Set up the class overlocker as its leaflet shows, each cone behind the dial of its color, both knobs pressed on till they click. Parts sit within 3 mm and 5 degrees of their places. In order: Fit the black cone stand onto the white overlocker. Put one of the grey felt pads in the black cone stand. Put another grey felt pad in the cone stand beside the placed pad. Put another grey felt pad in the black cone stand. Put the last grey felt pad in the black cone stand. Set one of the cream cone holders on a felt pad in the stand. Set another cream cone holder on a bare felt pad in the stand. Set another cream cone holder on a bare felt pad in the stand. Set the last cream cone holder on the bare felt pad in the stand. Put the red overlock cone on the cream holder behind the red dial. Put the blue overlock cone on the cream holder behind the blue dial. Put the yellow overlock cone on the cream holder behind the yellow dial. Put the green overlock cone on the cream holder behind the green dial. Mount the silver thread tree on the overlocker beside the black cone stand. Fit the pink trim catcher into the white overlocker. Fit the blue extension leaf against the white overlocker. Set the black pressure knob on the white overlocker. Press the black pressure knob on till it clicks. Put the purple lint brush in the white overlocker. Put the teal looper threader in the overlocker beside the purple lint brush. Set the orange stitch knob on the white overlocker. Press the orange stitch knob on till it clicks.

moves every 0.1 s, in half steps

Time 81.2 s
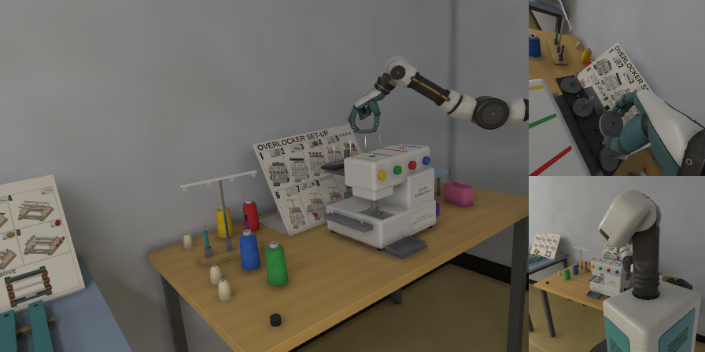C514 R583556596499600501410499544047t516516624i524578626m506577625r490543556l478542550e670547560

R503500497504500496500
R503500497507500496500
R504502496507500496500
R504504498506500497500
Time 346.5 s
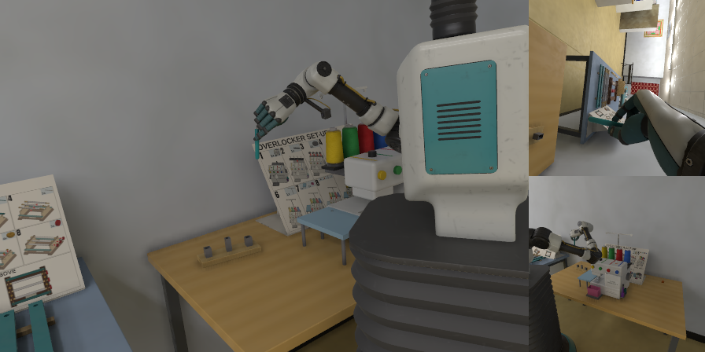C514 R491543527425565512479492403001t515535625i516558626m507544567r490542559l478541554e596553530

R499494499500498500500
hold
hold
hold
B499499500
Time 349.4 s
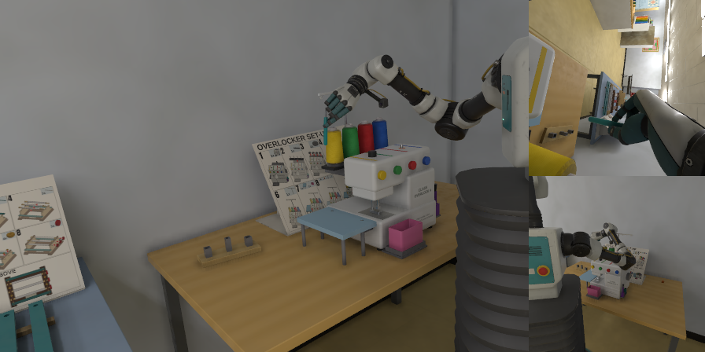C514 R546543553424565503490492401001t515535625i516558626m507544567r490542559l478541554e648553567

B469459511
B468459511
B468458511
B468458510
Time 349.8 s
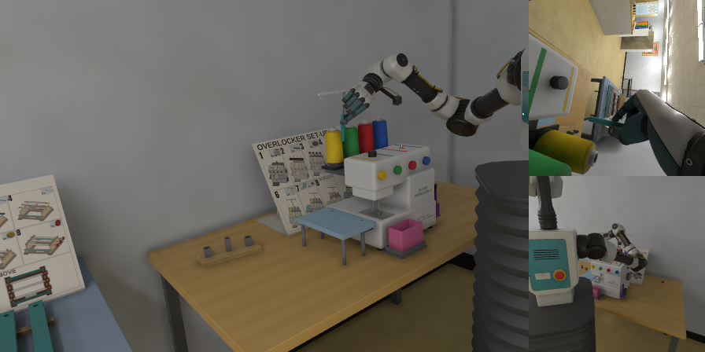C514 R560543562424565500493492401001t515535625i516558626m507544567r490542559l478541554e663553579

B469459510
B469459510
B469460511
B470460511
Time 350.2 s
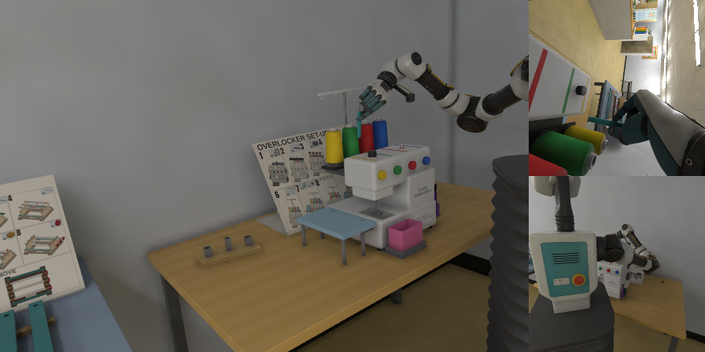C514 R575543571424565498496492400001t515535625i516558626m507544567r490542559l478541554e677553591

B470461510
B470461510
B471462510
B473463509
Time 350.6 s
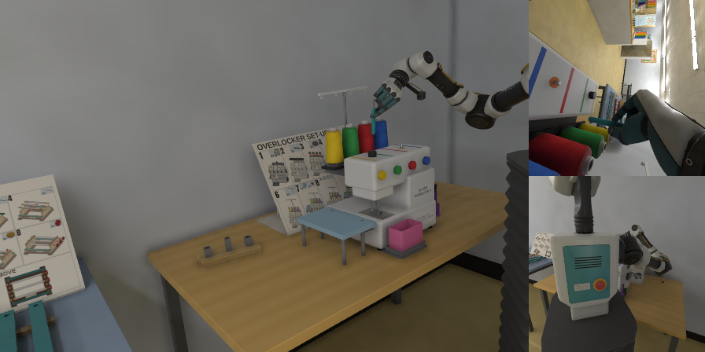C514 R589543580424565496499492400001t515535625i516558626m507544567r490542559l478541554e690553603

B473464509
B474466509
B475467509
B475468508
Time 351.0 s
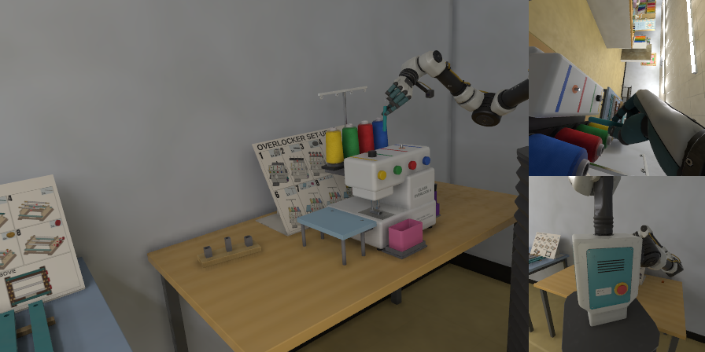C514 R600543588424565494501492400001t515535625i516558626m507544567r490542559l478541554e701553614

B476470508
B478472507
B480473507
B481475506
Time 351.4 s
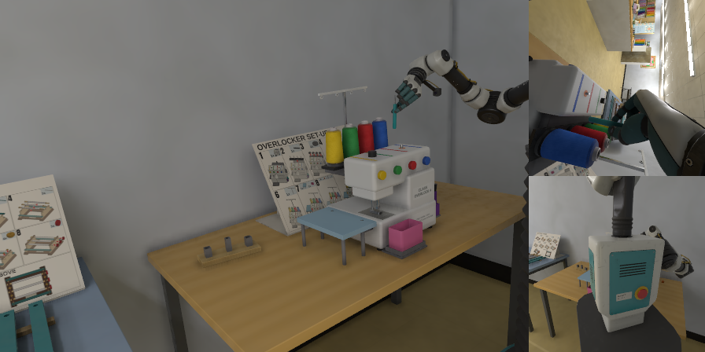C514 R611543595424565492504492400001t515535625i516558626m507544567r490542559l478541554e710553623

B482477506
B483478506
B485480505
B487483504
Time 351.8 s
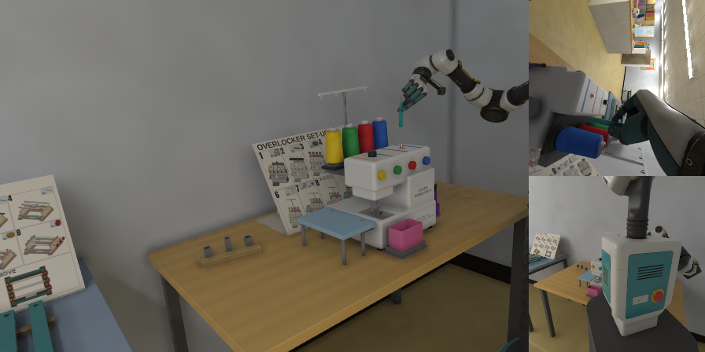C514 R618543601424565491505492400001t515535625i516558626m507544567r490542559l478541554e717553630

B489485504
B490487504
B492489503
B493491502
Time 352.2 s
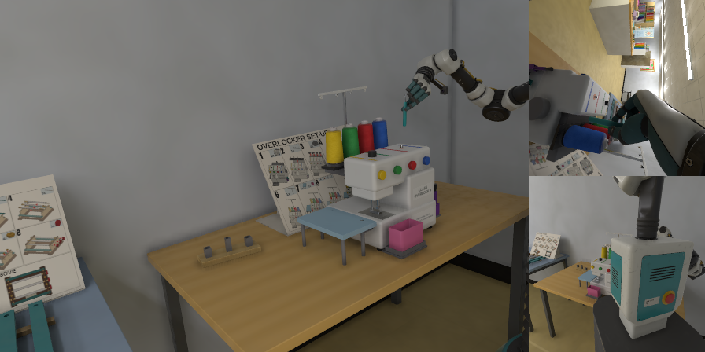C514 R622543604424565490506492400001t515535625i516558626m507544567r490542559l478541554e721553635

B495494501
B497496501
hold
hold
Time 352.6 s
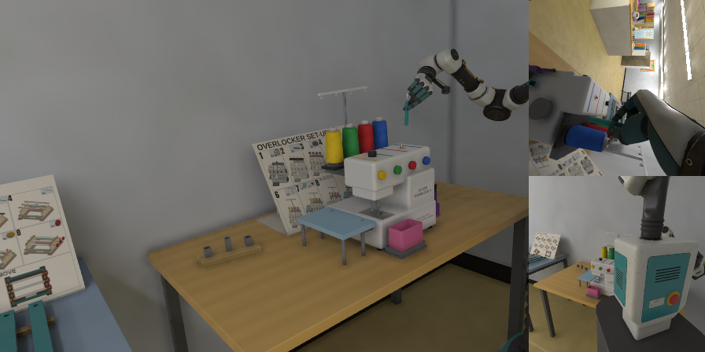C514 R624543606424565490507492401001t515535625i516558626m507544567r490542559l478541554e723553637

hold
hold
hold
hold
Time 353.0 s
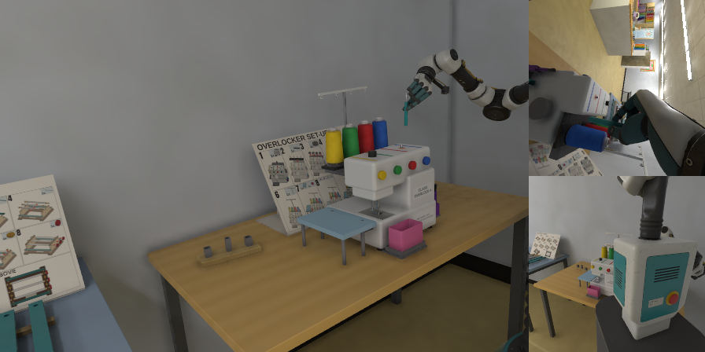C514 R623543606424565490507492401001t515535625i516558626m507544567r490542559l478541554e723553637

R501500499
R500512497e504508504
R500528497e504524507
R498546496e506538511
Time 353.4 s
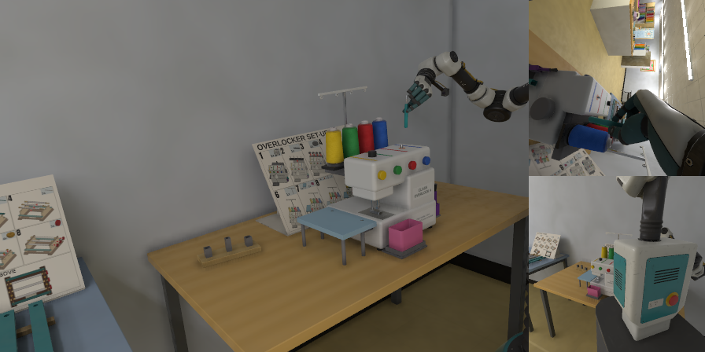C514 R624546606424565490507492401001t515535625i516558626m507544567r490542559l478541554e723555637

R500554497e510540512
R500556497500500500500e513538512
R500554497e512534514
R500546497e512530514
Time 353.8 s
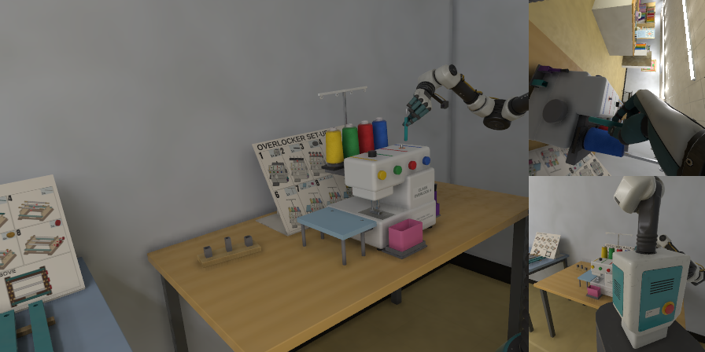C514 R623558606425565490506492401001t515535625i516558626m507544567r490542559l478541554e725564639

R501544496e513526515
R503540497e512522517
R503540497e513518518
R503534497e513514518
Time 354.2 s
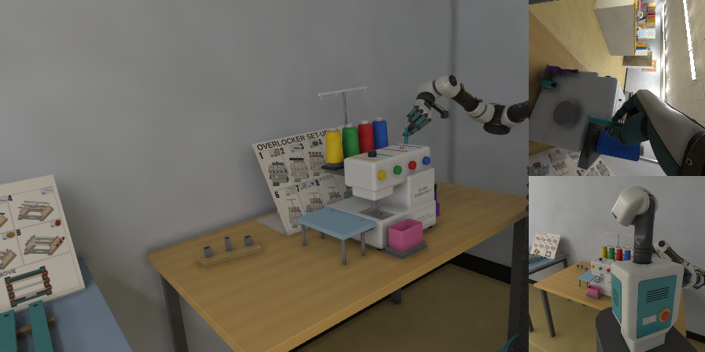C514 R623567606425565490507492401001t515535625i516558626m507544567r490542559l478541554e727569642

R503524497e510508518
R503506497
hold
hold
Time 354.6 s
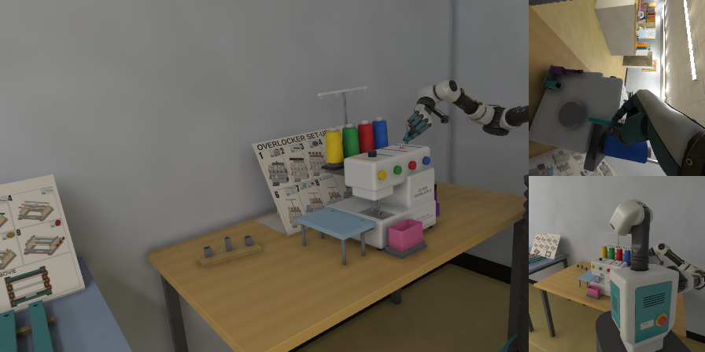C514 R623570606424565490507492401001t515535625i516558626m507544567r490542559l478541554e728570644

hold
R500500497
hold
R504504496500498500500
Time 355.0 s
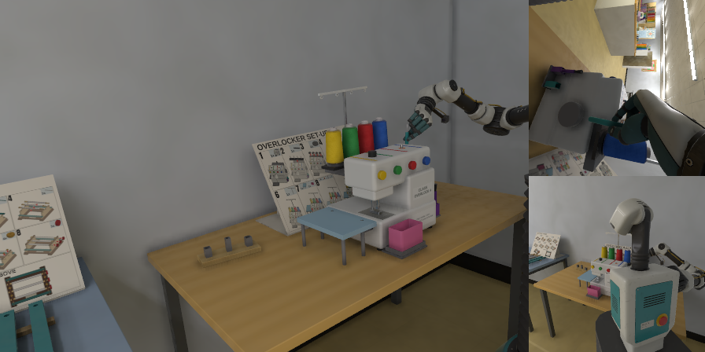C514 R624570606425565490507492401001t515535625i516558626m507544567r490542559l478541554e728570644

R513516493501494499500
R519534485504488498500
R522556471506482497500
R522574457506478497500
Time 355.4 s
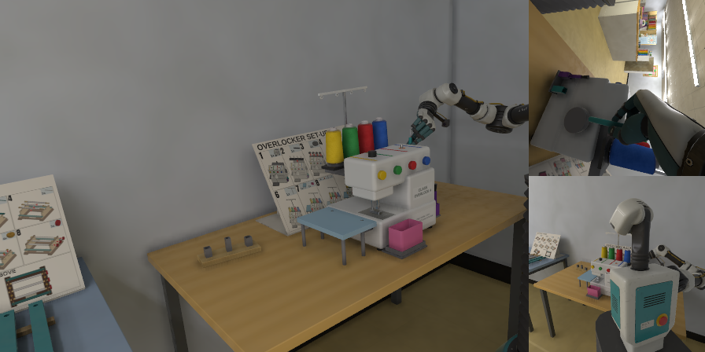C514 R627577603426566486514494401001t515535625i516558626m507544567r490542559l478541554e730569644

R516584446507476496500
R508584439507474496500
R500582434507474496500
R496572438507476496500
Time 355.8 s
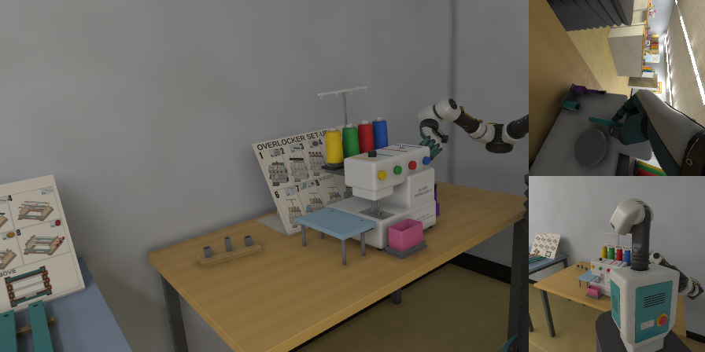C514 R628594592431568476530498405001t515535625i516558626m507544567r490542559l478541554e724590635

R493558449507480496500
R494540466506484497500
R497526483
R500514494
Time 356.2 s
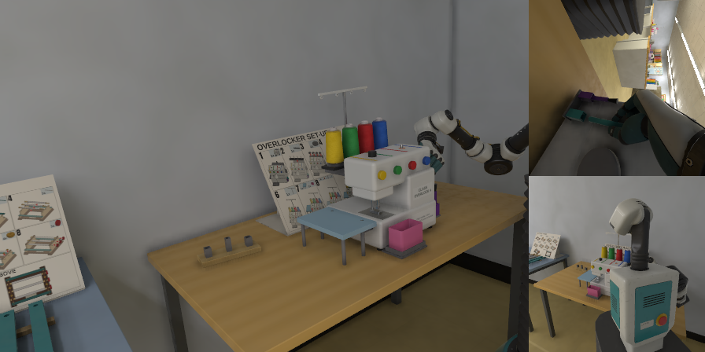C514 R627603584435570471541500409001t515535625i516558626m507544567r490542559l478541554e716604622

R503506500
hold
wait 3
R501498496
R504502496
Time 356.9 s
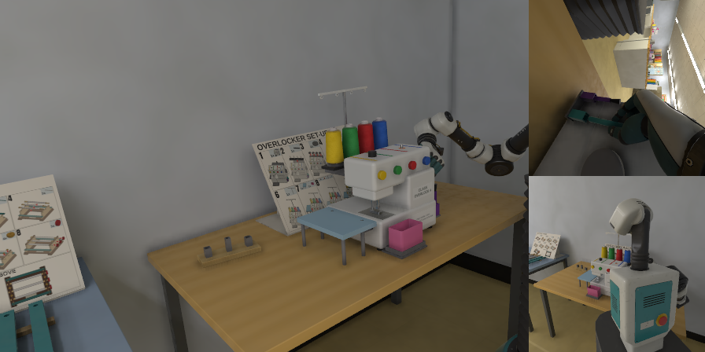C514 R627605585435571471540500408001t515535625i516558626m507544567r490542559l478541554e716604622

R504506496
R503508497
R501510496
R501510496
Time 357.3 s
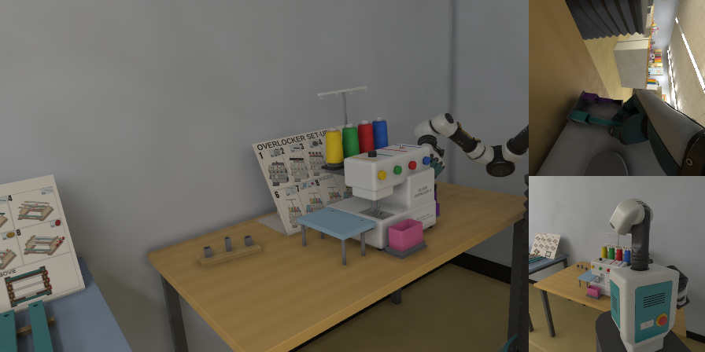C514 R628607584435571471540500408001t515535625i516558626m507544567r490542559l478541554e717605621

R501508499
R501508499
R501506499
hold
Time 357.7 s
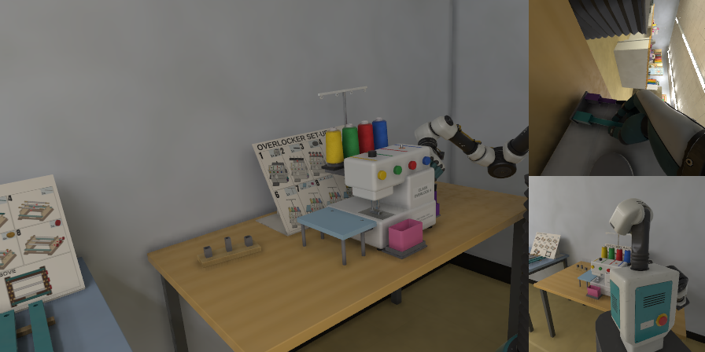C514 R628609584435571471540500408001t515535625i516558626m507544567r490542559l478541554e718606620

hold
R501498499
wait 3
R503510497
R503524497
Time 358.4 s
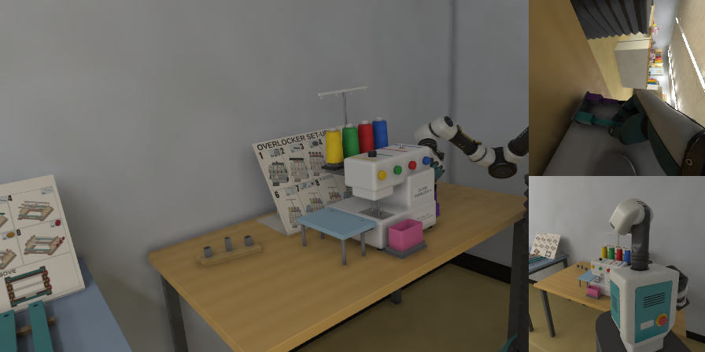C514 R628610584435571471540500408001t515535625i516558626m507544567r490542559l478541554e718606620

R503534497
R500532497501500501500
R500522497
R501512499t501507498i501494499
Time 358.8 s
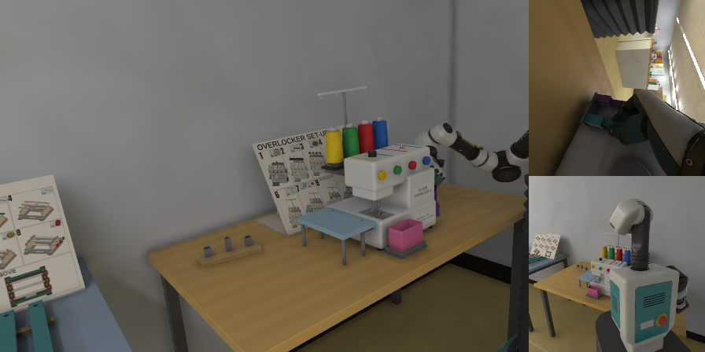C514 R628616584435570472540501409001t515535625i516558626m507544567r490542559l478541554e720609617

Rt500502499i500498499
R501500499t500499500i500501500
Rt500496500i500503499
Rt500495500i499505500
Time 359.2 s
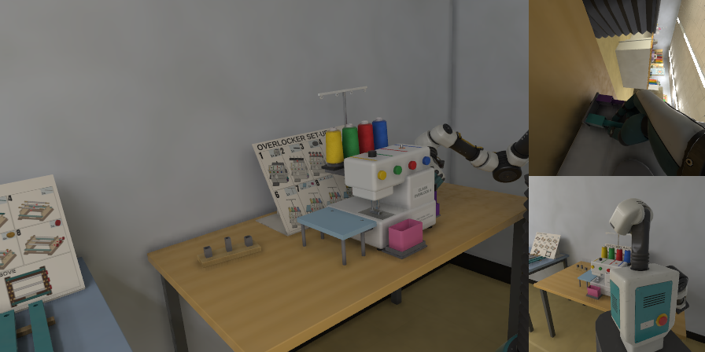C514 R628617584435570472540501409004t515533625i516560626m507544566r490542559l478541554e720610617

Rt500491499i499510499m500499503r500500502l500500502
Rt500494500i499507500m500498504r500500503l500500503
Rt500497500i500504500m500499504r500500504l501498505
Rm500499503l501498503
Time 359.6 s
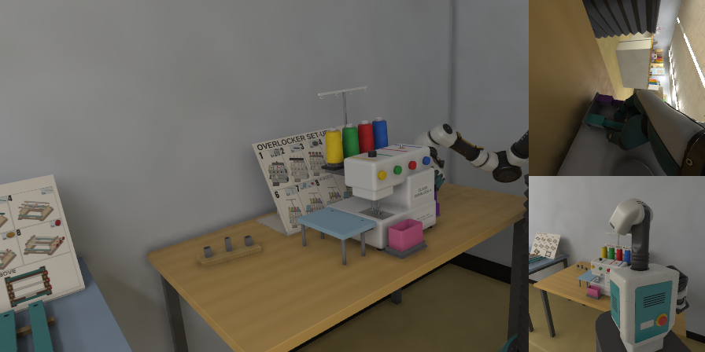C514 R628617584435570472540501409014t515526625i515567626m507543570r490541563l479540557e720610617

Ri500499500r500500502l501499503
Rm499500502r500500502
Rl500500501
Rm500501502r500499501
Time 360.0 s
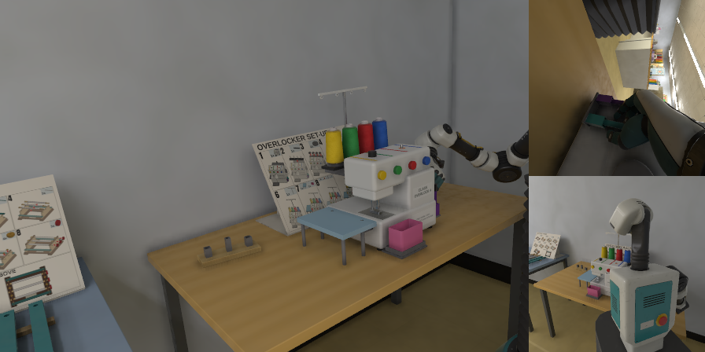C514 R628617584435570472540501409013t515527625i515567626m506542572r490541565l479539559e720610617

Rr500499501
hold
Rm500501501
R501494499
